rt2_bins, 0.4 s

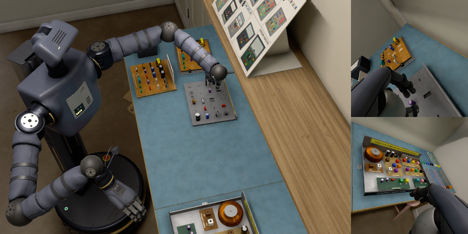R 544 -277 224, 0 0 -100, 100 0 0, 96, tips 15 -12 123, 21 106 124, 4 106 125, -13 107 122, -28 104 102. L 499 521 77, -2 2 -100, 60 -80 -3, 20, tips 15 -29 124, 24 -65 126, 6 -64 125, -10 -40 66, -22 -39 60. Base. Camera 1069 -729 1486, -35 53 -77, 87 50 -6

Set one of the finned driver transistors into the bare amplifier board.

0 128 128 128 128 128 128 0 128 128 128 128 128 128 128 128 128 128 128 128 128 128 128 182 74 125 128 128 130 200 128 128 128 128 128 128 128 128 128 128 128 128 128 128 128 128 128 128
